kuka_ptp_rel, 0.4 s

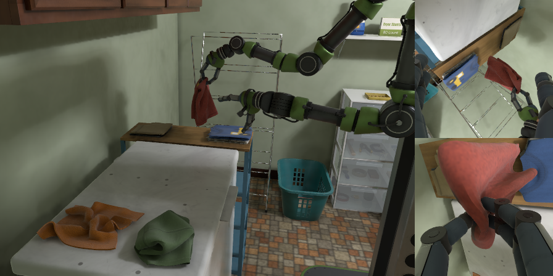R joints 17 30 75 21 -46 157, 771 -387 1137, 38 0 -93, -93 0 -38, 0, tips 0 -9 147, 12 4 147, -12 3 148. L joints -15 -7 102 72 -15 128, 586 5 1101, 57 -56 -60, 68 -9 72, 126, tips 0 75 146, 12 -74 146, -12 -74 146. Torso joints 828. Base. Camera 446 1292 1496, 17 -92 -36, -98 -19 2

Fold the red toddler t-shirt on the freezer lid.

R: PTP_REL {A1 0.30, A2 -1.60, A3 1.35, A4 1.91, A5 2.31, A6 -1.44}
R: GRIP(0.3)
